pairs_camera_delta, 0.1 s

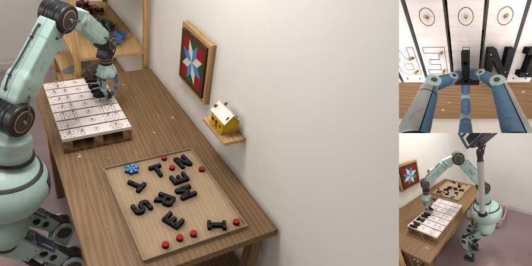R -428 -187 1838, -10 81 57, 7 -57 82, 16, tips 0 -14 147, 13 8 146, -16 9 147. Base. Camera 1077, 9 -81 -58

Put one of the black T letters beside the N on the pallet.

position x=-1 y=+3 z=+3 rotation rx=+0.5 ry=-0.2 rz=-0.1 grip=-15 thumb thumb_x=-1 thumb_y=+7 thumb_z=-3 index index_x=-7 index_y=-5 index_z=-4 middle middle_x=+9 middle_y=-7 middle_z=-5
